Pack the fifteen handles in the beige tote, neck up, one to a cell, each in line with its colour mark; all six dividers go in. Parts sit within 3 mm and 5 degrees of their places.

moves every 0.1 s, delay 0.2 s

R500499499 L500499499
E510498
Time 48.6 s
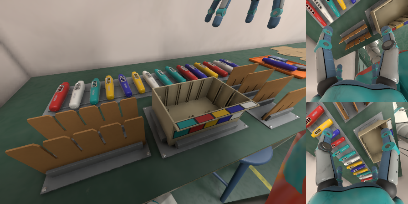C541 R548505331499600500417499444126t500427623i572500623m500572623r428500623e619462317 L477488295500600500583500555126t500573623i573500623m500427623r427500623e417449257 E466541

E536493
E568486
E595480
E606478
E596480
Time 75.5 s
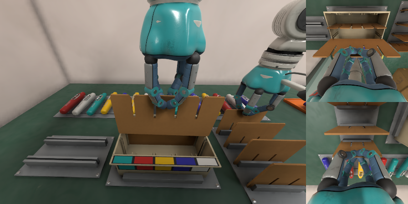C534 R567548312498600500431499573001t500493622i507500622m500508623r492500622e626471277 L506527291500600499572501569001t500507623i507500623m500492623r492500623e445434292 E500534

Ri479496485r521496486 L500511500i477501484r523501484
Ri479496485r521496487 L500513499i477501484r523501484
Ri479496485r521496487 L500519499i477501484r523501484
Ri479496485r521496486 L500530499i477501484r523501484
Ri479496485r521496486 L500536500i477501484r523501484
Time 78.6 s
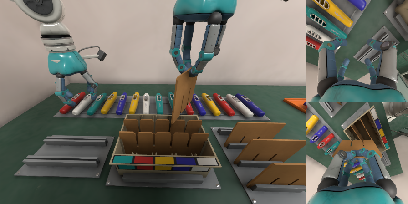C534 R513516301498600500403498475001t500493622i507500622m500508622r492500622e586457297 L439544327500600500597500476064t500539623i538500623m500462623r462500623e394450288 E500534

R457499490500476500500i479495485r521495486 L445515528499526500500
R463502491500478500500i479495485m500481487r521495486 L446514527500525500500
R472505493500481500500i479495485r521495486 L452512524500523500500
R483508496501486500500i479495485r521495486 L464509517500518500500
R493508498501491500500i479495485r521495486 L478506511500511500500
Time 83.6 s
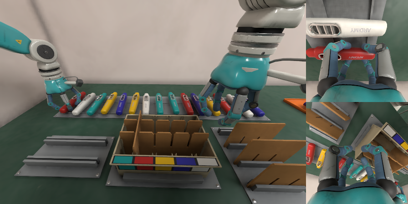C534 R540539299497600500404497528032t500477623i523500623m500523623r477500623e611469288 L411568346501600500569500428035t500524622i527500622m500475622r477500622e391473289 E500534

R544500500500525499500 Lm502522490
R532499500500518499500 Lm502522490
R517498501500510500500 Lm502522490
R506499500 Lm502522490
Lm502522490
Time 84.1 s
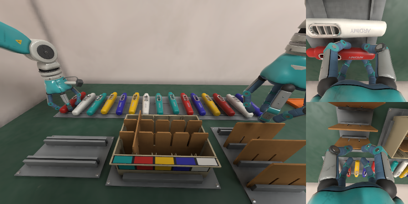C534 R566540300498600500431498572032t500477623i523500623m500523623r477500623e631466271 L411568346501600500569500428035t500524622i527500622m500475622r477500622e391473289 E500534

Lm502522490
Lm502522490
Lm502522490r520501491
R500502499t500505500i495500500m500496500r505500500 Lm502522490r520501491
R499510499 Lm502522490r520501491
R499517499t500505500i495500500m500495500r505500500e497508504 Lm502522490r520501491
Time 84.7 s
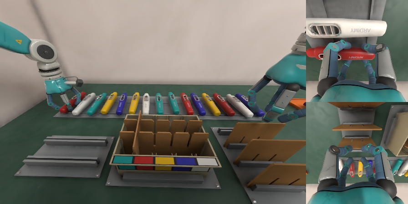C534 R567540300497600500431498573032t500477623i523500623m500523623r477500623e631466271 L411568346501600500569500428035t500524622i527500622m500475622r477500622e391473289 E500534

R500518499t500505500i495500500m500495500r505500500e498508503 Lm502522490r520501491
R501515499t500505500i495500500m500495500r505500500e498508502 Lm503522490r520501491
Rt500505500i495500500m500495500r505500500 Lm503522490r520501491
R500501499t500505500i494500500m500495500r506500500 Lm503522490r520501491
Rt500505500i494500500m500495500r506500500 Lm503522490r520501491
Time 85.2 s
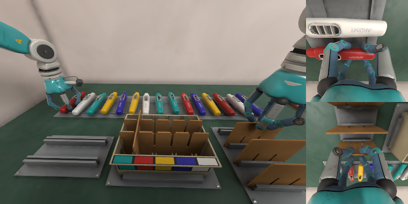C534 R566548300497600500431498573018t500485623i516500623m500517623r484500623e630470272 L411568346501600500569500428035t500524622i527500622m500475622r477500622e391473289 E500534

Rt500505500i494500500m500495500r506500500 Lm503522490r520501491
Rt500505500i494500500m500495500r506500500 Li477501489m503522490r520501491
Rt500500499i497500499m500494500r501500499 Li477501489m503522490r520501491
Rt500505497i491500495m500492496r509500495 Li477501489m503522490r520501491
Rt500512492i483500488m500484489r518500488 Li477501490m503522490r520501491
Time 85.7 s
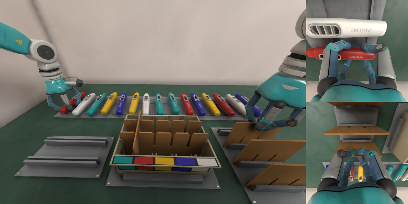C534 R566549300497600500431498573006t500491624i509500625m500511624r490500625e630470272 L411568346501600500569500428035t500524622i527500622m500475622r477500622e391474289 E500534

R500494499t500517489i476500482m500477482r525500482 Li477501490m503522490r520501491
R500483499i476500483m500478484r524500483 Li477501490m503522490r520501491
R498468499500499500500i477500484r523500484 Li477501489m503522490r520501491
R494452499500497500500t500515491 Li477501489m503522490r520501491
R486444499500491500500m500479485 Li477501489m503522490r520501491
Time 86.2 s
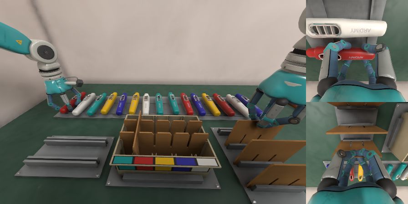C534 R566544300497600500431498573001t500493622i507500623m500508622r492500622e630467271 L411568346501600500569500428035t500524622i527500622m500475622r477500622e391473289 E500534

R471450498500481500500 Li477501490m503522490r520501491
R459463497500473500500 Li477501490m503522490r520501491
R453479497500470500500e466493531 Li477501489m503522490r520501491
R453491497500469500500e463498531 Li477501489m504522490r520501491
R454497497500468500500e461502529 Li477501489m504522490r520501491
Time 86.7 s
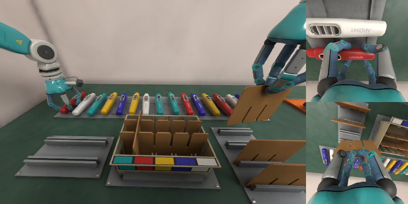C534 R555522299497600500415498552001t500493622i507500623m500508622r492500622e624458277 L411568346501600500569500428035t500524622i527500622m500475622r477500622e391474289 E500534

R454498497500468501500 Li477501489m504522490r520501491
R455499497500468501500 Li477501489m504522490r520501491
R455499496500468500500 Li476501489m504522490r520501491
R454499496501468500500 Li476501489m504522490r520501491
R454499496501469501500 Li476501489m504522490r520501491
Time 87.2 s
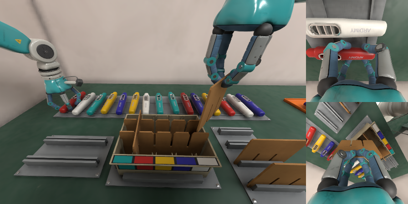C534 R527519298497600498401497488001t500493622i507500623m500508622r492500622e598459294 L411568346501600500569500428035t500524622i527500622m500475622r477500622e391473289 E500534

R454498497500470501500 Li476501489m504522490r520501491
R459499497500472500500 Li476501489m504522490r520501491
R470500497500479500500i477499484r522499485 Li476501489m504522490r520501491
R482501497501487500500 Li476501489m504522490r520501491
R492500498501494500500 Li476501489m504522490r520501491
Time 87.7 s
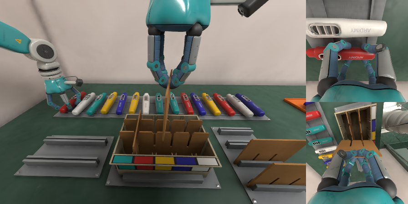C534 R505519296498600498420497441001t500493622i507500623m500508622r492500622e579461299 L411568346501600500569500428035t500524622i527500622m500475622r477500622e391473289 E500534

Li476501489m504522490r520501491
Li476501489m504522490r520501491
Li476501489m504522490r520501491
R501501499500500501500 Li476501489m504522490r520501491
R502505500500499501500 Li476501489m504522490r520501491
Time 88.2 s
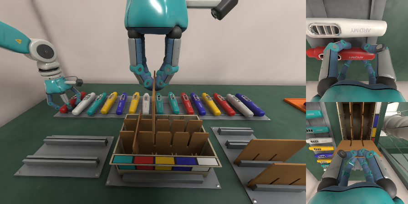C534 R500519296498600498428497431001t500493622i507500623m500508622r492500622e573461300 L411568346501600500569500428035t500524622i527500622m500475622r477500622e391473289 E500534

R502509500 Li476501489m504522490r520501491
R501510499i477499484r522499485 Li476501489m504522490r519501491
R500512499i477499484r522499485 Li476501489m504522490r519501491
R500519499i477499484r522499485e499510500 Li476501489m504522490r519501491
R500528499i477499484r522499485e498515500 Li476501489m504522491r519501492
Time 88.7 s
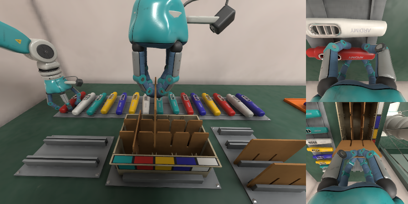C534 R501525296497600498428496430001t500493622i507500623m500508622r492500622e574465300 L411568346501600500569500428035t500524622i527500622m500475622r477500622e391473289 E500534

R500539499i477499484r522498485e497521500 Li476501489m504522491r519501492
R501544499i477498484r522498485 Li476501488m504522490r519501491
R500535500i477498484r522498485 Li476501489m504522490r519501491
R500523499i477498484r522498486 Li476501489m504522490r519501491
R500510499i477498484r522498486 Li476501489m504522490r519501491
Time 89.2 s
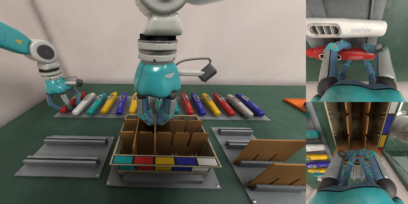C534 R501545296497600498428496431001t500493622i507500623m500508622r492500622e573476299 L411568345501600500569500428035t500524622i527500622m500475623r477500622e391473289 E500534

Ri477498484r522498486 Li476501489m504522490r519501491
R501501500t500515490i477498484r521498485 Li476501489m504522490r519501491
Ri477498484r521498485 Li476501489m504522490r519501491
Rt500509495i485499491m500487492r514499492 Li476501489m504522490r519501491
R501502500t500502499i497500499m500498499r502500499 Li476501489m504522490r519501491
Rt500499500i501500500m500501500r499500500 Li476501489m504522490r519501491
Rt500498500i502500500m500502500r497500500 Li476501489m504522490r519501491
R501497499t500497499i504500499m500504499r496500499 Li476501489m504522490r519501491
R501486499t500494500i508500500m500507500r492500500 Li476501489m504522490r519501491
